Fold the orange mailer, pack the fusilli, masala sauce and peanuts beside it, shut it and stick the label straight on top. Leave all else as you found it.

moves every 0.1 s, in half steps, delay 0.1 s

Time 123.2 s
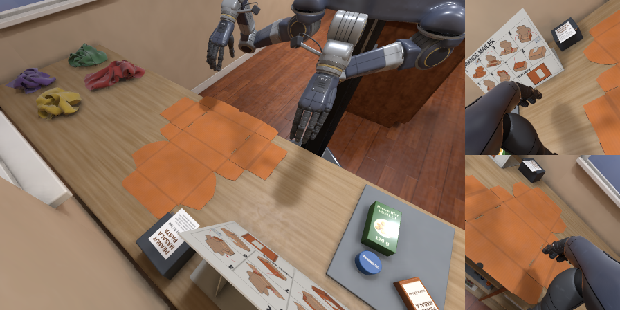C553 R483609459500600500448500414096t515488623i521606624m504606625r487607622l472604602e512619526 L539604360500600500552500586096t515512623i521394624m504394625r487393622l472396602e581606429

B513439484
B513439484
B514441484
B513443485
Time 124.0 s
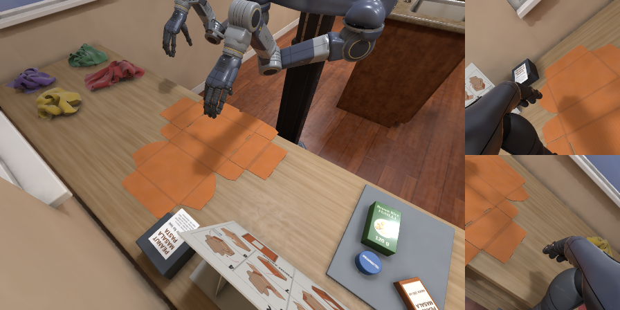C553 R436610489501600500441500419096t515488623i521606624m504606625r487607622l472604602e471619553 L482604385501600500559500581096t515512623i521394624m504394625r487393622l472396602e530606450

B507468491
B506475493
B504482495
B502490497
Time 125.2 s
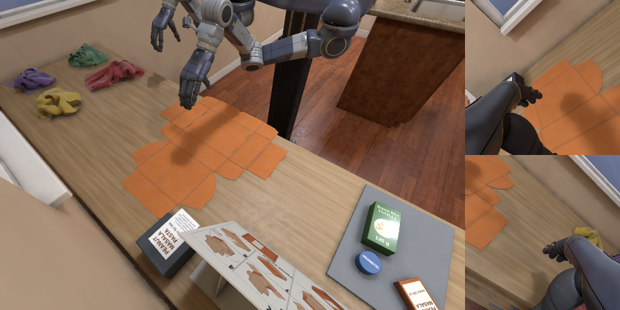C553 R424610498500600500439500421096t515488623i521606624m504606625r487607622l472604602e461619560 L468604393501600500561500579096t515512623i521394624m504394625r487393622l472396602e518606456

hold
hold
hold
Li499500500m500513500r500505501
Li497500500m500539491r500528499l501515506
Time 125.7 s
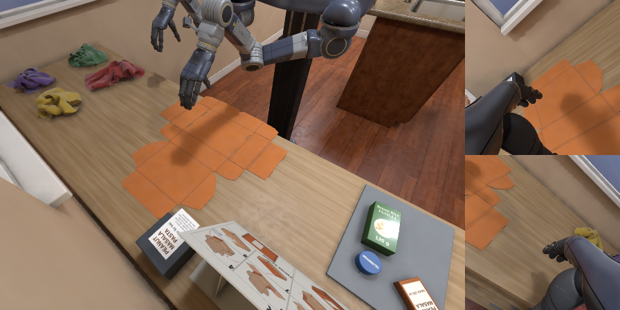C553 R424610498500600500439500421096t515488623i521606624m504606625r487607622l472604602e461619560 L469604392501600500561500579096t515512623i521394624m504397625r488394622l472396602e518606456

Li495500500m501556468r501560477l505546502
Li495500500m502546454r502558452l507563477
Lm502522460r505533448l506547454
Ll504518458
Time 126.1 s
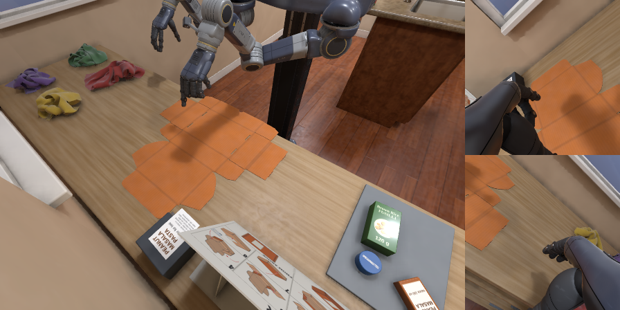C553 R425609498500600500439500421096t515488623i521606624m504606625r487607622l472604602e461619560 L469604392500600500561500579072t515512623i515395624m506456581r490460578l478461582e518606456

Lr500500489l500500480
Ll501500496
Lr500500499l501500498
hold
Ll500499498
hold
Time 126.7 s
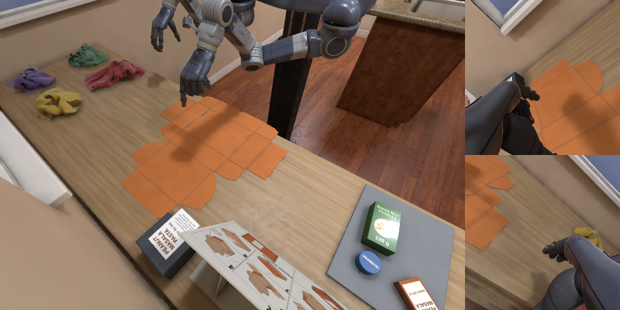C553 R425609498500600500439500421096t515488623i521606624m504606625r487607622l472604602e461619560 L469604392500600500561500579072t515512623i515395624m506456574r490460566l479461560e518606456

Ri499500500m500491500r500498500
Ri497500500m500470494r500475500l501490505
Ri495500500m501447474r501445484l504460505
Ri495500500m502450453r502441459l507438483
Rm502471457r502462446l506449456
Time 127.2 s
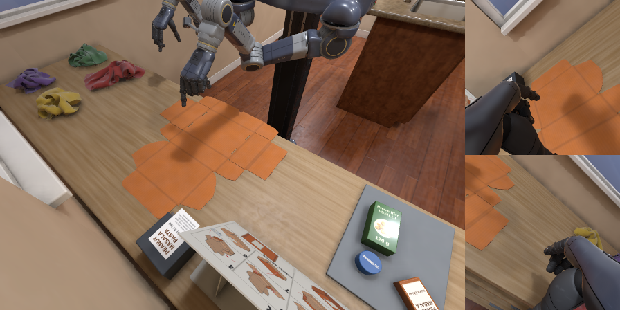C553 R425609498500600500439500421076t515488623i516605624m505552599r488552605l476562606e461619560 L469604392500600500561500579072t515512623i515395624m506456574r490460566l479461560e518606456

Rr501488462l503476456
Rl500498474
Rl500500494
Rr501500499l501500498
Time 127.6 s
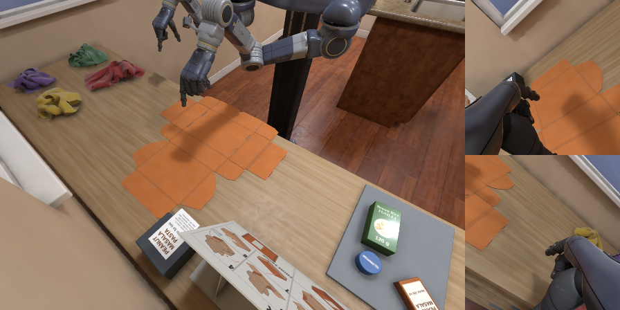C553 R425609498500600500439500421072t515488623i515605624m506544575r490540567l479538562e461619560 L469604392500600500561500579072t515512623i515395624m506456574r490460566l479461560e518606456

Rl501500498
Rl501500498
Rl500500499
Rl500501499
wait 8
L502496501t500494502i500512502
Lt500488501i500517498
L504496501i500515496
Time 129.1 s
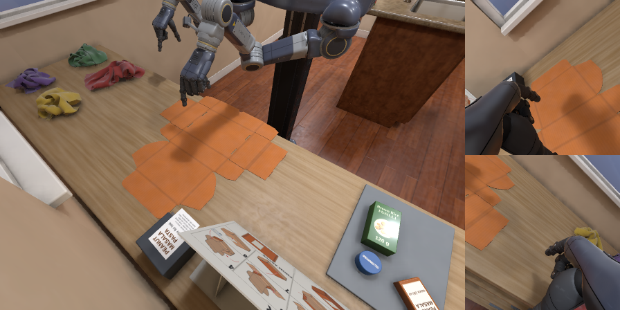C553 R425609498500600500439500421072t515488623i515605624m506544575r490540566l479539559e461619560 L469603393500600500561500579060t515507625i515406625m506456574r490460566l479461560e518606456

Lt500490499i500512487
Lt500491495i501512485
Lt500488488i501510488
Lt501488484i501503495
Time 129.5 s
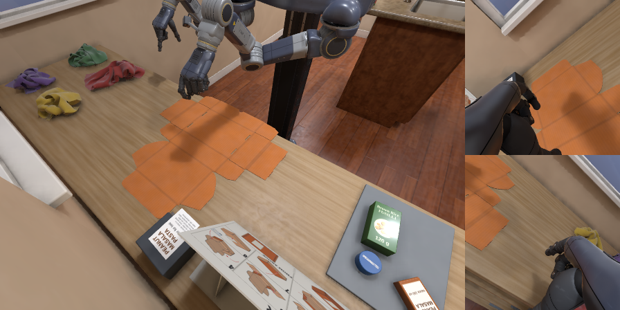C553 R425609498500600500439500421072t515488623i515605624m506544575r490540566l479539559e461619560 L469603393500600500561500579037t516492620i516423609m506456574r490460566l479461560e518606456

Lt500490487i500501499
L504498501t499495501i501506499m500500499r500500499l500500499
Lt499502502i500501500m500501500r499500500
L504498501t500498498i500503499
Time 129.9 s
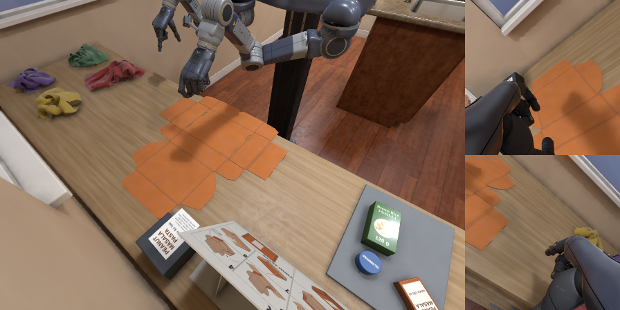C553 R425609498500600500439500421072t515488623i515605624m506544575r490540566l479539559e461619560 L469603393500600500561500579027t515483612i517427607m506456574r490460566l479461559e518606456

Lt501489493i501508497m500500497r500500498l500500498
Lt501499496i500498500m500499500r501500500l501500500
Lt500500498i499497501
Lt500504500i499494502m500500502r500500501l500500501
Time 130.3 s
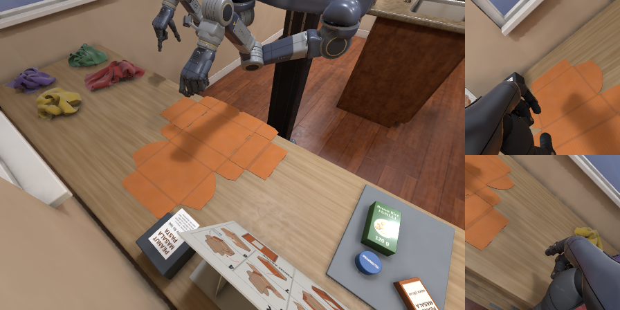C553 R425609498500600500439500421072t515488623i515605624m506544575r490540566l479539559e461619560 L469603393500600500561500579023t516480606i517427607m506456574r491460566l479461559e518606456

hold
Lt500501500
Li500499500
L504502499502500501500
L503506497503502503500
L505510494505502503500e502512485
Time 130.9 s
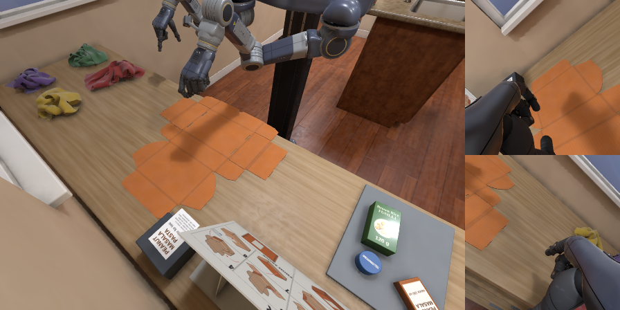C553 R425609498500600500439500421072t515488623i515605624m506544575r490540566l479539559e461619560 L469603392500600501561499579026t516481606i516425608m506456574r490460566l478461559e518606456

L504514493507504504500e501514477
L505518490510504505500e503518476
L505520488511506507500e504520474
L507522488513508509500e505522469
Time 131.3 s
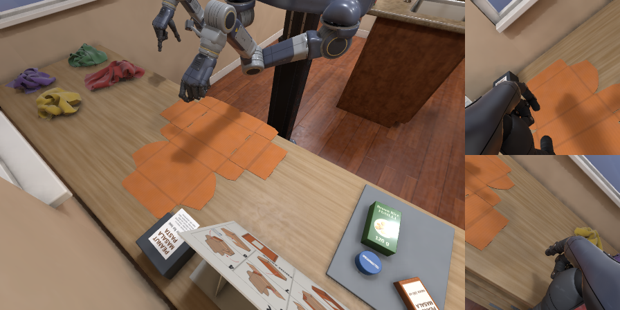C553 R425610497500600500439500421072t515488623i515605624m506544575r490540566l479539559e461619560 L469607391497600507564497577026t516481606i516425608m506456574r490460566l478461559e518610451

L510522484514508510500e508524464
L513520481514508510500e510526464
L514518479512510513500e512528457
L518514476511512515500e518532449
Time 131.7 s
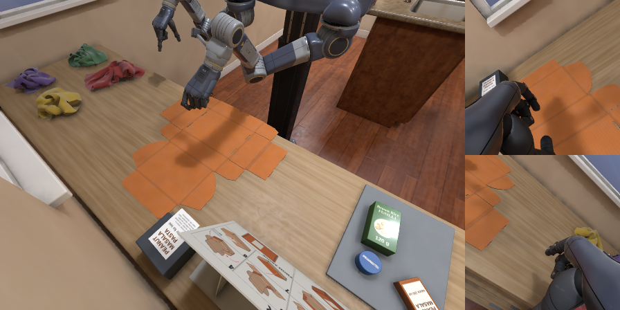C553 R425610498500600500439500421072t515488623i515605624m506544575r490540566l479539559e461619560 L470612388490598517569494572026t516481606i516425608m506456574r490460566l478461559e520616442

L524506470507512517500e522532443
L530496462501514516500e527532437
L537486455493516519500e532530427
L541474450484518517500e539528421
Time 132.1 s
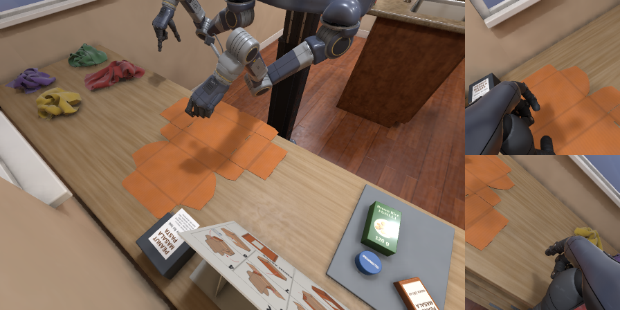C553 R425610497500600500439500421072t515488623i515605624m506544575r490540566l479539559e461619560 L474613381482596522575499566026t516481606i516425608m506456574r490460566l478461559e524621432

L543466449475520514500e546524417
L546460451466520510500e554520417
L545462455462520505500e560516421
L545470463461522502500e567514423
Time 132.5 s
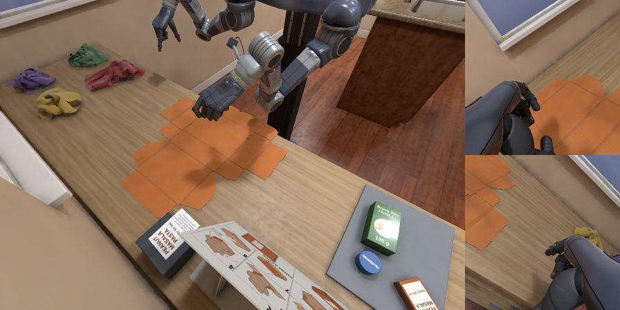C553 R425609497500600500439500421072t515488623i515605624m506544575r490540566l479539559e461619560 L482606370474596507583518552026t516481606i516425608m506456574r490460566l478461559e534627414

L546482471461524497500e575514429
L547494477465526494500e581512436
L548506485470528490500e585512443
L546520494473528487500e589510450
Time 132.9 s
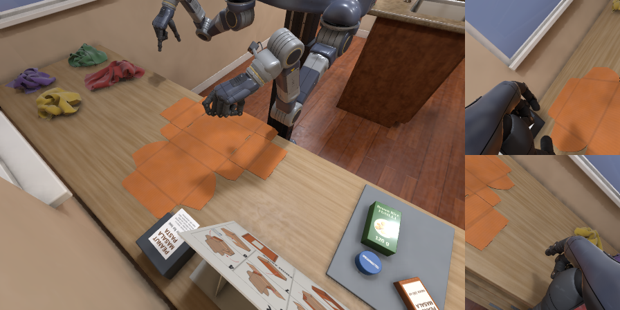C553 R425609498500600500439500421072t515488623i515605624m506544575r490540566l479539559e461619560 L493602361476595481592528526026t516481606i516425608m506456574r490460566l478461559e555630395

L547530502476530484500e592510459
L549540508482530482500e593508468
L550550514488530483500e593508476
L552556520493530483500e593508484
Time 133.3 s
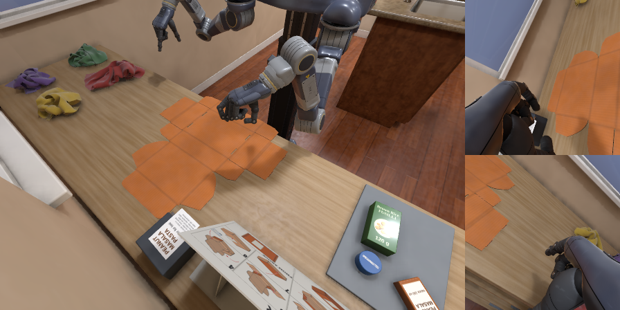C553 R425610498500600500439500421072t515488623i515605624m506544575r490540566l479539559e461619560 L503610362482594470598518500026t516481606i516425608m506456574r490460566l478461559e575632388

L554560525497530482500e592506493
L554562532503530482500e588506500
L553562536508528485500e581506507
L552560541511526488500e579506513
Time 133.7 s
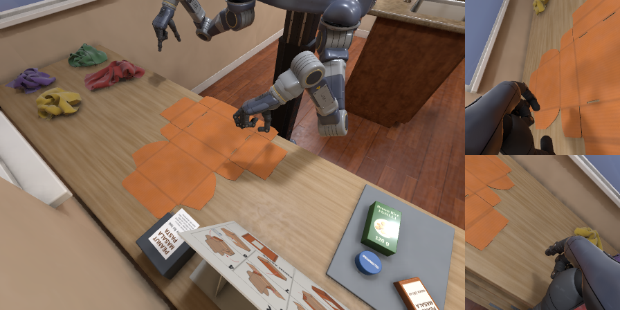C553 R425609497500600500439500421072t515488623i515605624m506544575r490540566l479539559e461619560 L515624368488595472597506477026t516481606i516425608m506456574r490460566l478461559e595634388

L551556543512524492500e574504517
L549550546515524493500e567504519
L546544549517522495500e559502522
L542538548518518497500e553502524
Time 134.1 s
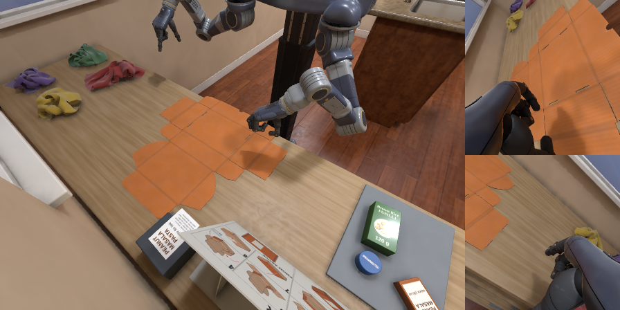C553 R425609497500600500439500421072t515488623i515605624m506544575r490540566l479539559e461619560 L526636378490598483592503460026t516481606i516425608m506456574r490460566l478461559e610635392

L537532545518516497500e544502522
L532526545516514499500e540500521
L527522542515512500500e536500521
L526516536515510500500e529502520
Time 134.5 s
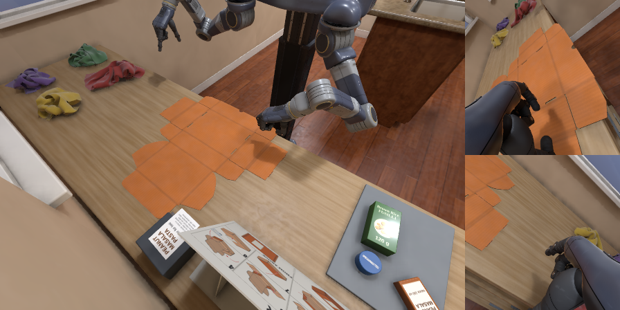C553 R425609497500600500439500421072t515488623i515605624m506544575r490540566l479539559e461619560 L533643388490599497586507450026t516481606i516425608m506456574r490460566l478461559e620635397

L519512530513508502500e522502518
L516508524509506503500e519502515
L512506519507504502500e513500509
L508502512506502500500e507500504
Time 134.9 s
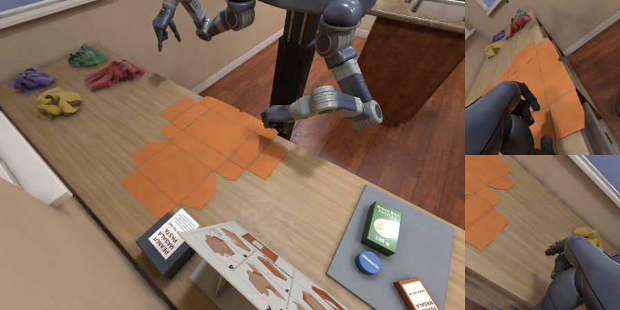C553 R425609497500600500439500421072t515488623i515605624m506544575r490540566l479539559e461619560 L537645395488599506583513446026t516481606i516425608m506456574r490460566l478461559e624636401

L504500507e502498501
hold
hold
L502500499
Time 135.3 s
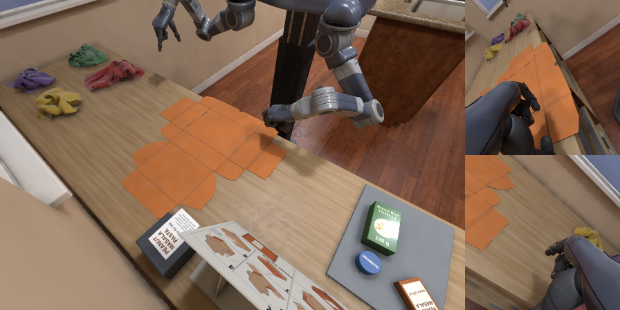C553 R425609497500600500439500421072t515488623i515605624m506544575r490540566l479539559e461619560 L538646396488599508583514446026t516481606i516425608m506456574r490460566l478461559e625636401

hold
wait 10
R515512487498486501500t500503501i500492502
R529524472496470501500t500511502i500483500
R534528467497464503500t500511501i500484497
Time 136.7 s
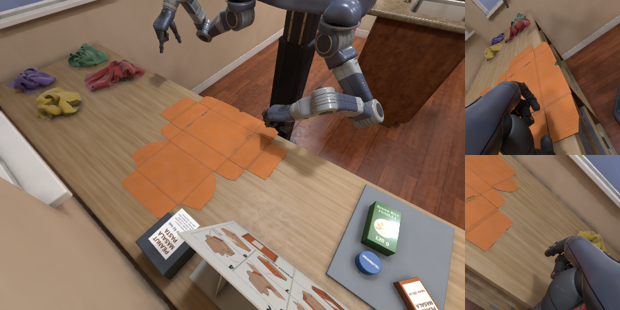C553 R428612494500600499448499415064t515492624i515596625m506544575r490540566l479539559e461622559 L538646396488599508583514446026t516481606i516425608m506456574r490460566l478461559e625636401

R532528467497464503500t500512500i500488491
R532530467496464501500t500509497i501488484
R532530467498466501500t500510491i501489487
R532528469498466501500t500512483i500497492
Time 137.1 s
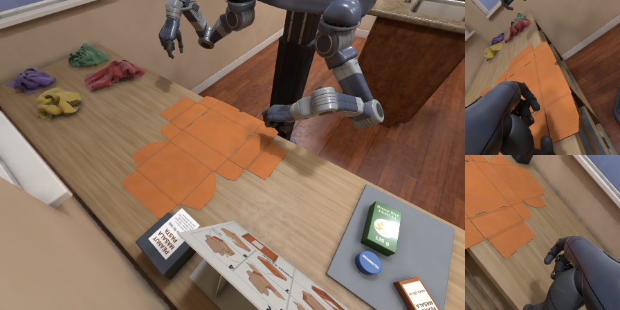C553 R434619487499600497472497404039t516507622i516577610m506544575r490540566l479539559e463629554 L538646396488599508583514446026t516481606i516425608m506456574r490460566l478461559e625636401

R534528469496464499500t500509485i500498498e507522483
R532528467496464499500t500507494i500497499e505522484
R532528467496466501500t500507505i502489497m500500498r500500498l500500499e504522480
R532530467496466501500t500503499i500499500m500499500r499500500l500499500e504522478
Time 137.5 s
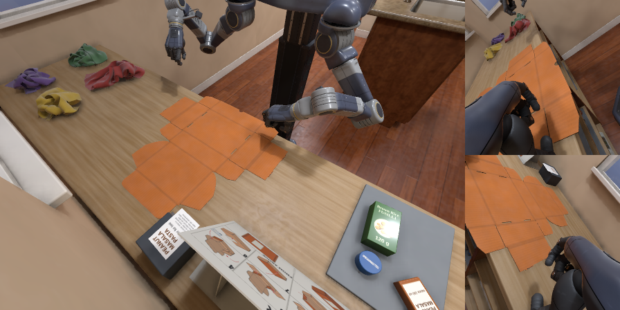C553 R441625479500600494499494400025t516518610i517572607m506544574r490540566l479539559e464634550 L538646396488599508583514446026t516481606i516425608m506456574r490460566l478461559e625636401

R532530467496466499500t501506496i501496499m500500499r500500499l500500499e504520478
R532528467496466499500t500496495i499505501m500500501r500500501l500500501
R532528469496464499500t500498498
R531528470498464499500e495504489
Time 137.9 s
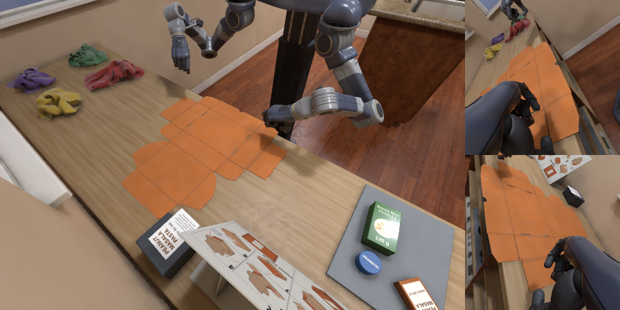C553 R448632471502600491526491404025t516519607i517573607m506544574r490540566l478539559e464638545 L538646396488599508583514446026t516481606i516425608m506456574r490460566l478461559e625636401

R530528468498466499500e491494499
R530528468496466499500e491498490
R532530467496466499500e490506480
R532530467498466499500e488508474
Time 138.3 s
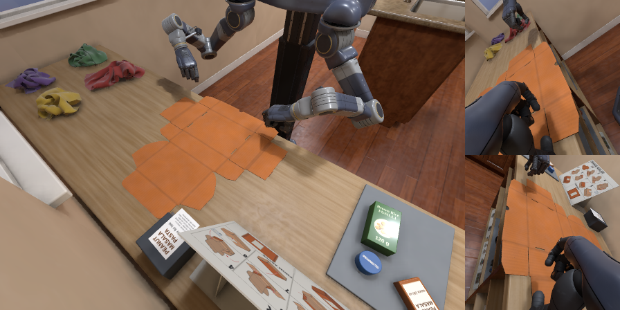C553 R453638465505599491548489413026t516519607i516575607m506544574r490540566l478539560e463637544 L538646396488599508583514446026t516481606i516425608m506456574r490460566l478461559e625636401

R530528468497466497500e487506471
R530528468497466497500e489504470
R529526472498468499500
R518514484498480501500
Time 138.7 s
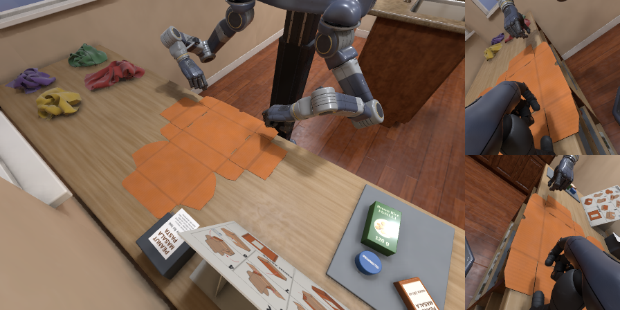C553 R461645457510599491570487430026t516519607i516575607m506544574r490540566l478539560e459639536 L538646396488599508583514446026t516481606i516425608m506456574r490460566l478461559e625636401

R507504496
hold
hold
hold
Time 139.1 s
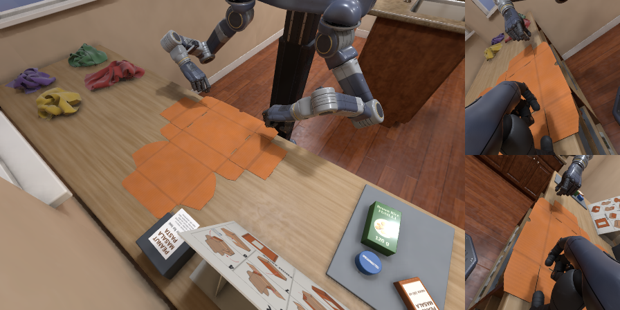C553 R461646456510599491572486432026t516519607i516575607m506544574r490540566l478539560e459639535 L538646396488599508583514446026t516481606i516425608m506456574r490460566l478461559e625636401

hold
R501498502
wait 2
R501530502 L499532502
R499562502 L497564505
R501564502 L497564505
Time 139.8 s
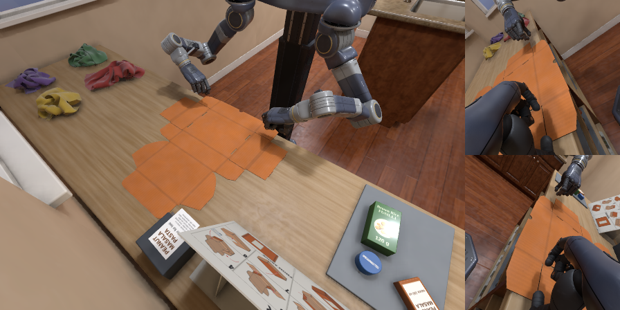C553 R461653456510599491572486432026t516519607i516575607m506544574r490540566l478539560e463642536 L537653396488599508583514446026t516481606i516425608m506456574r490460566l478461559e624639405

R502548501 L497548503
R502526501 L499526502
hold
R501500502 L502500501
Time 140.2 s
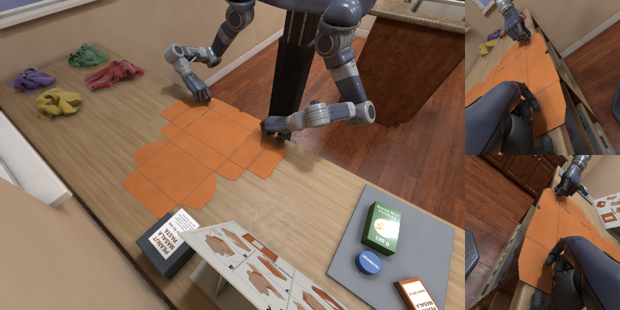C553 R461659456510599491572486432026t516519607i516575607m506544574r490540566l478539560e467645536 L537660397488599508583514446026t516481606i516425608m506456574r490460566l478461559e624642409

hold
R502500499 L501498502
R509498495 L497498505
R517496493e498500499 L492496507500502500500
R516496491e498500499 L490496509
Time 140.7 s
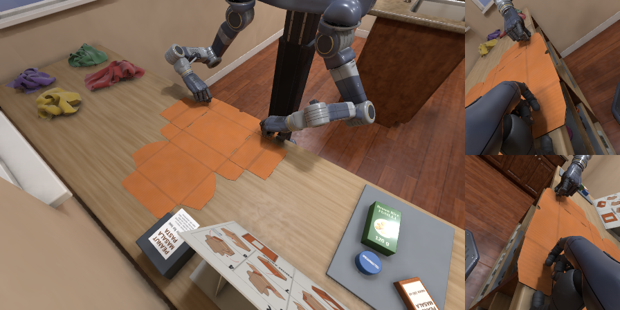C553 R463659455510599491572486432026t516519607i516575607m506544574r490540566l478539560e467645536 L536659397488599508583514446026t516481606i516425608m506456574r490460566l478461559e623642409

R512498492e498500499 L492498509
hold
R502498501 L499498504
R502496501 L501496502
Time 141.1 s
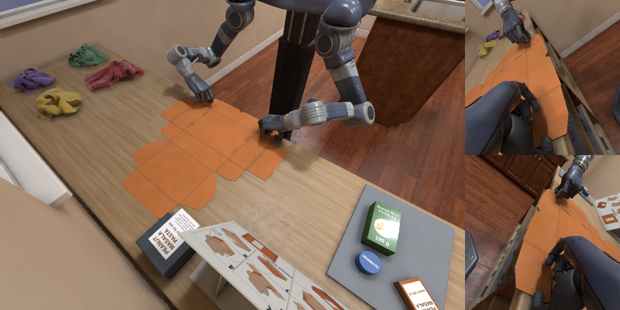C553 R464659454510599491572487432026t516519607i516575607m506544574r490540566l478539560e467645535 L535659398489599508583514445026t516481606i516425608m506456574r490460566l478461559e623643408

R501492502 L501494502
R501486502 L501488502
R502480499 L499480502
R506474498 L497474503e500486481
